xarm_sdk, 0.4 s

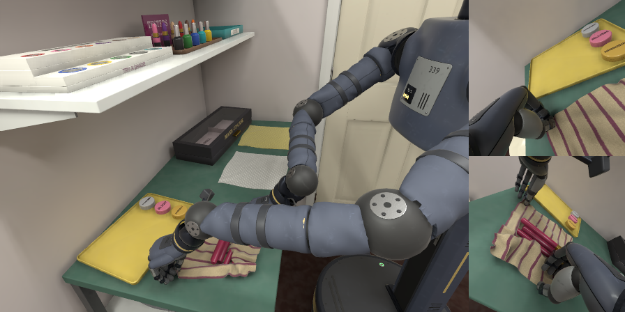R 521 131 477, 2 0 -100, 98 -22 2, 20, tips 15 29 124, 21 64 125, 4 64 125, -13 65 122, -27 67 109. L 727 233 479, 0 -5 -100, -100 8 0, 0, tips 17 -40 125, 17 -51 125, 4 -47 126, -13 -47 122, -28 -49 109. Base. Camera 524 623 1021, 8 -86 -50, -100 -6 -6
right.set_servo_cartesian([521.1, 130.6, 477.0, 179.1, -0.2, 77.4])
right.set_gripper_position(181)
right.move_thumb(15.2, 28.9, 124.3)
right.move_index(20.7, 64.4, 125.1)
right.move_middle(3.7, 64.2, 125.0)
right.move_ring(-12.7, 65.2, 121.8)
right.move_little(-27.5, 67.3, 109.2)
left.set_servo_cartesian([727.2, 233.2, 478.9, -179.9, -3.1, -94.6])
left.set_gripper_position(0)
left.move_thumb(16.6, -40.4, 124.7)
left.move_index(16.9, -50.5, 125.3)
left.move_middle(4.0, -47.4, 125.9)
left.move_ring(-12.9, -47.3, 121.5)
left.move_little(-28.0, -49.3, 109.2)
base.move(0.0, 0.0, 0.0)

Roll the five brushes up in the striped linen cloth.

right.set_servo_cartesian([515.7, 130.5, 475.2, 179.5, -0.2, 77.4])
right.set_gripper_position(53)
right.move_thumb(15.3, 36.7, 124.3)
right.move_index(20.6, 57.3, 125.1)
right.move_middle(3.7, 55.1, 124.7)
right.move_ring(-12.7, 54.4, 121.9)
right.move_little(-27.6, 58.2, 109.3)
left.set_servo_cartesian([727.5, 233.5, 478.7, -179.9, -3.1, -94.6])
left.move_thumb(17.6, -65.2, 113.8)
left.move_index(19.2, -35.8, 119.6)
left.move_middle(4.3, -40.5, 121.7)
left.move_ring(-12.9, -47.5, 121.5)
left.move_little(-27.9, -49.5, 109.2)
